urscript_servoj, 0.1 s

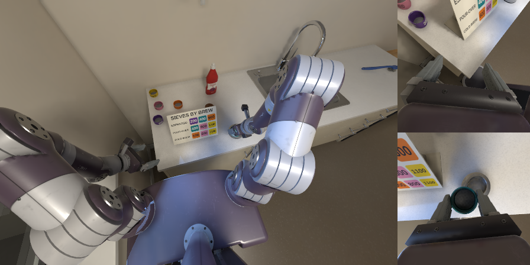R joints 31 0 45 124 123 19 20, 350 -288 88, 45 6 -89, 15 -99 1, 59. L joints 33 -9 52 132 88 42 5, 289 159 119, 41 -54 -74, -82 -58 -3, 94. Torso joints 788. Camera 6 -14 737, 49 -10 -86, -21 -98 0
servoj([0.5330, -0.0036, 0.7935, 2.1640, 2.1430, 0.3384, 0.3414]) # right
rq_move(95) # right
servoj([0.5804, -0.1643, 0.9099, 2.3099, 1.5404, 0.7403, 0.0861]) # left
rq_move(0) # left
set_torso([0.788])

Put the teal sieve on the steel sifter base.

servoj([0.5486, 0.0699, 0.7323, 2.1368, 2.0842, 0.3334, 0.3874]) # right
rq_move(111) # right
servoj([0.5778, -0.1641, 0.9101, 2.3092, 1.5424, 0.7397, 0.0869]) # left
